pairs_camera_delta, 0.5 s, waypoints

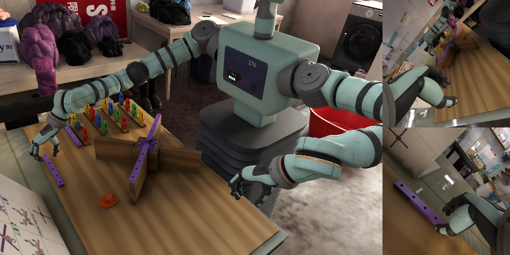R -480 96 958, -9 83 56, -78 29 -56, 31, tips 13 18 104, 17 61 105, 3 61 105. L 129 158 644, -10 82 56, 85 36 -39, 31, tips 12 -18 104, 18 -61 105, 4 -62 105. Base. Camera 703, 9 -83 -55

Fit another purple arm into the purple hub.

R: position x=-1 y=+15 z=+8 grip=-8 thumb thumb_x=+0 thumb_y=+5 thumb_z=+0 index index_x=+0 index_y=-4 index_z=+0 middle middle_x=+0 middle_y=-5 middle_z=+0 | L: position x=+0 y=+1 z=+0 rotation rx=+0.0 ry=+0.1 rz=+0.1 thumb thumb_x=+0 thumb_y=+0 thumb_z=+0 index index_x=+0 index_y=+1 index_z=+0 middle middle_x=+0 middle_y=+0 middle_z=+0 | base forward=+0 left=+0 turn_left=+0.0
